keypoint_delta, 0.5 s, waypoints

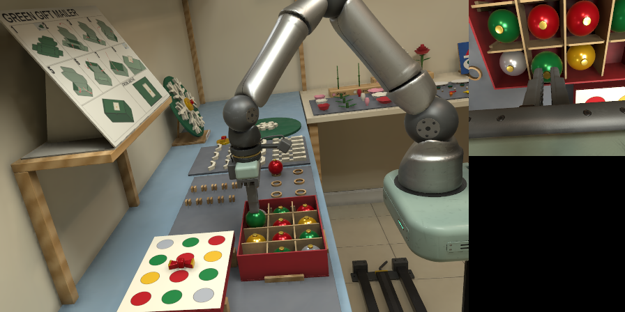R -18 445 845, 0 100 0, -10 0 -100, 9. Base. Camera 551, -5 35 94, 99 14 0

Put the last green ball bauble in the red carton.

R500531500499500496500500505
